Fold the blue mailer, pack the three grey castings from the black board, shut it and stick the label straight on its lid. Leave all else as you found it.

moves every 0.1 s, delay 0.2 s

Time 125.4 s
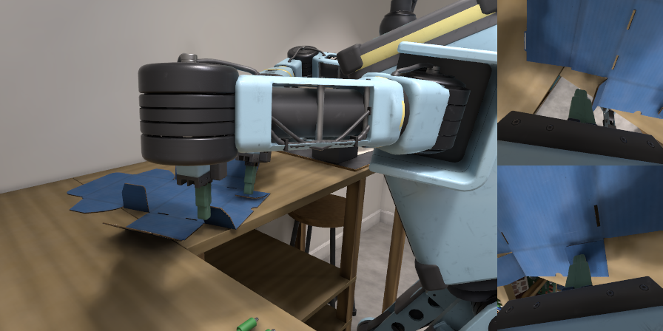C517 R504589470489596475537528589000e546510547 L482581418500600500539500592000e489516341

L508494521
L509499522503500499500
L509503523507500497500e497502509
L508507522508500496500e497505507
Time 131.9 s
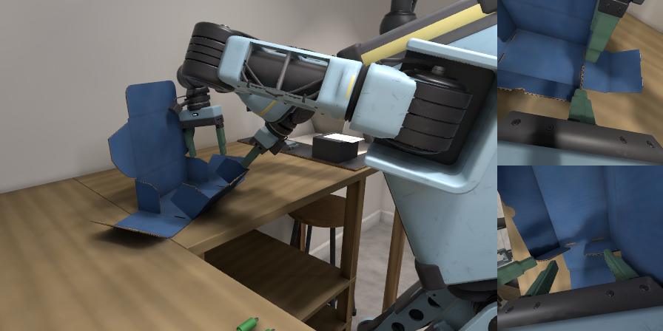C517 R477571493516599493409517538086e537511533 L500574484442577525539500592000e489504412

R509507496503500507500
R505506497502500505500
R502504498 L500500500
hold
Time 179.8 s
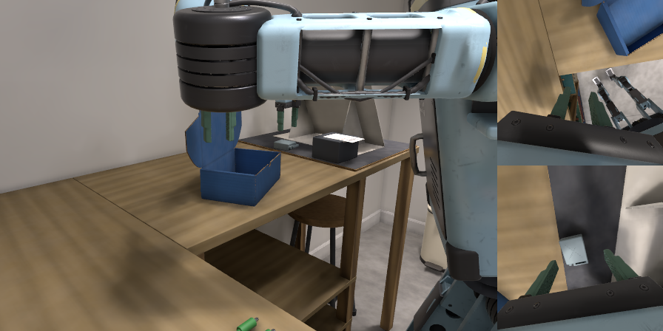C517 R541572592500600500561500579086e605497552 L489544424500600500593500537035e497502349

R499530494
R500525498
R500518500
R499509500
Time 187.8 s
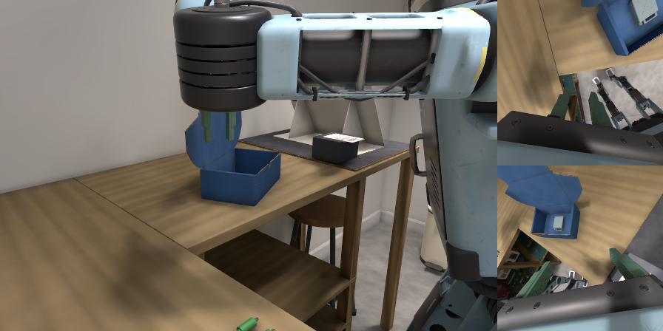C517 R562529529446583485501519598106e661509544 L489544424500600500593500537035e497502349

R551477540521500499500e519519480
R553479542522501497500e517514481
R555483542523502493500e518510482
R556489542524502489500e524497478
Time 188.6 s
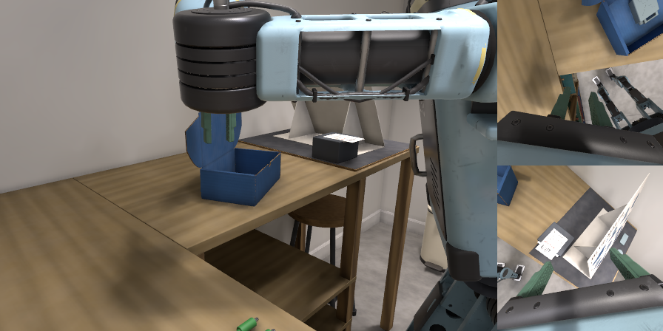C517 R608516563457582537497457590106e684522523 L489544424500600500593500537035e497503349

R545545525505499484500e517509468
R542552520494497481500e511496484
R540556516482496480500e504485502
R538558512473495482500e498479515
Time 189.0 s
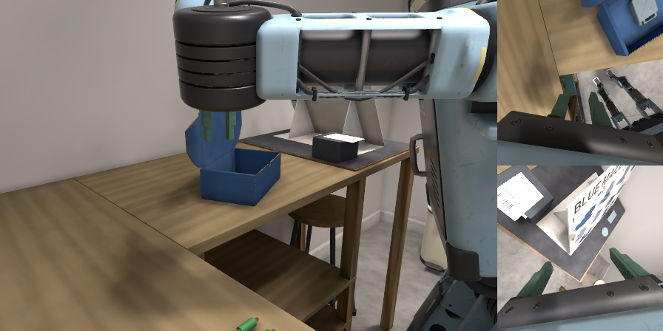C517 R629533575477585547484449584106e693526509 L489544424500600500593500537035e497502349

R536558511471494485500e493482521
R535555511476494490500e491490519
R529546509484495494500e493497512
R516525504
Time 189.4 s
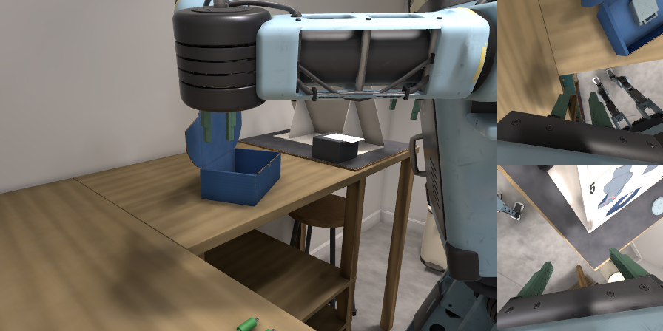C517 R645558581497599510468489594106e692519513 L489544424500600500593500537035e497502349

R504506501498500499500
R500499500500500500500
hold
hold
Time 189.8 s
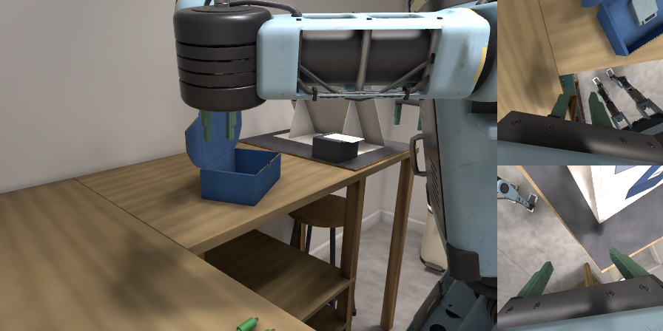C517 R651567582500600499464501593106e690519516 L489544424500600500593500537035e497502349

B500499501
B499496503
B497492507
B494488512
B492483516
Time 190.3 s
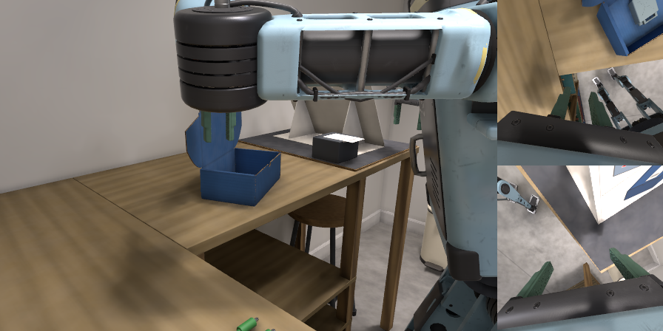C517 R651567583500600500464500593106e690518517 L489544424500600500593500537035e498502349

B491478520
B490475523
B488472526
B487469529
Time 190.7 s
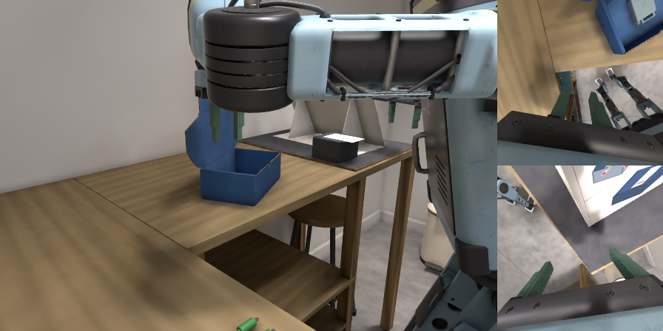C517 R648567590500600500460500592106e691519526 L494544424500600500591500541035e506502350

B486466532
B485464533
B485463534
B485462535
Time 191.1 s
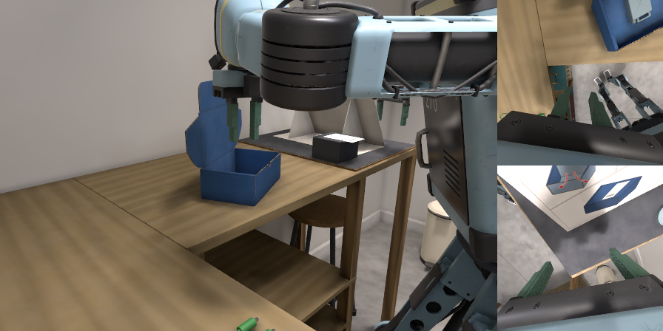C517 R642567604500600500452500588106e689518544 L503544425500600500587500549035e521502352

B485462535
B485463535
B485464534
B486465533
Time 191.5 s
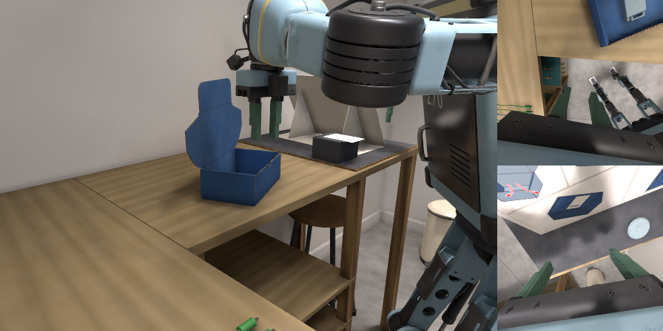C517 R632567621500600500443500582106e686518566 L513544428500600500581500558035e539502357

B487467530
B488470527
B489474525
B490477522
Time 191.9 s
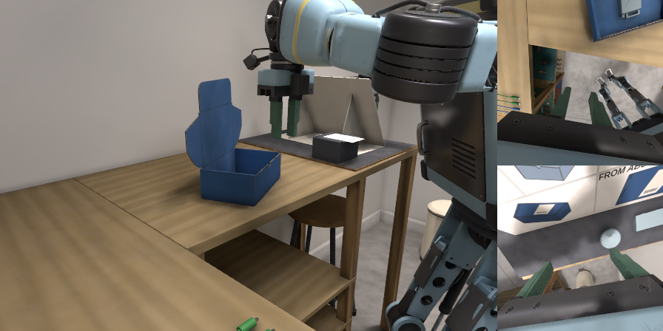C517 R622567635500600500435500576106e681518586 L523544432500600500575500566035e555502363

B492481518
B494485514
B496490509
B497495505
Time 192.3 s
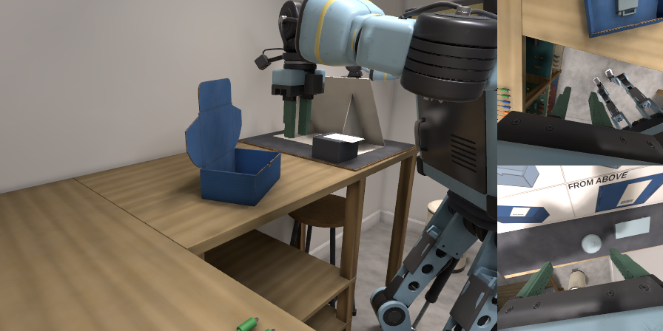C517 R614567644500600500430500571106e676518599 L529544434500600500570500571035e566502368

hold
hold
hold
hold
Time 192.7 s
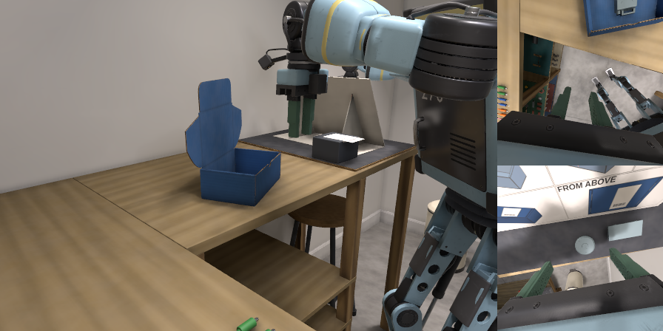C517 R612567646500600500429500570106e675518602 L530544435500600500569500572035e569502370

hold
hold
hold
R498512504500511500470
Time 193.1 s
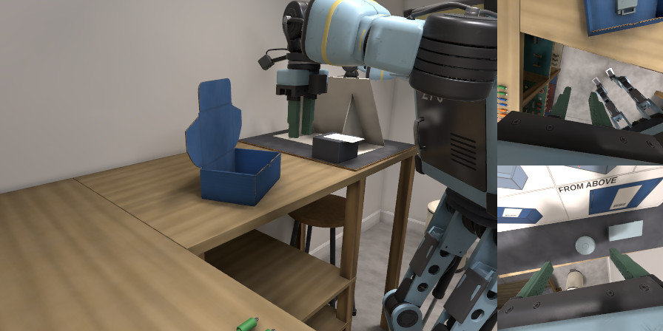C517 R612567646500600500429500570106e675519602 L530544435500600500569500572035e569502370

R497525508500521500500
R496530509500523500500
R497529508500521500500e492512501
R498529505500513500500e494514499
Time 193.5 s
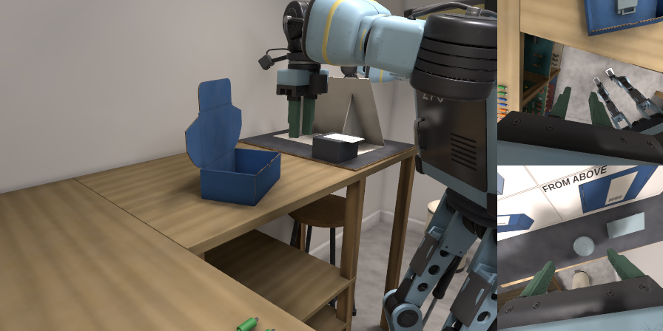C517 R611572648500600500440500580090e674520602 L530544435500600500569500572035e569502370

R499528501
R500522500
R500516500
R499508500
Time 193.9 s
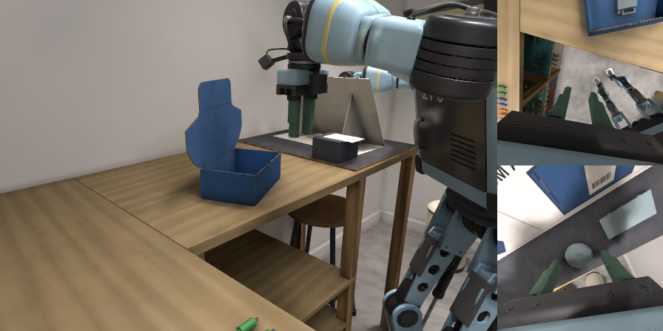C517 R610585650500600500458500591076e671525603 L530544435500600500569500572035e569502370

hold
hold
R500502500500500500460
hold
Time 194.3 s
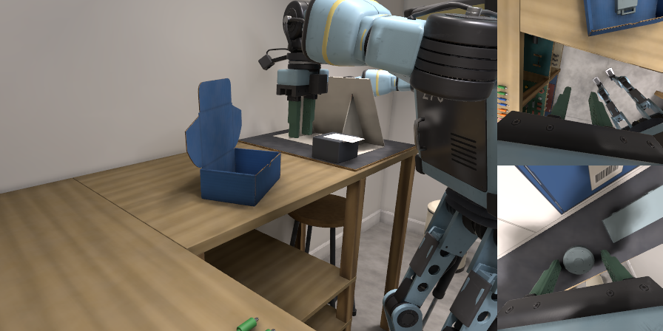C517 R610589650500600500458500591076e670525603 L530544435500600500569500572035e569502370

hold
hold
hold
hold
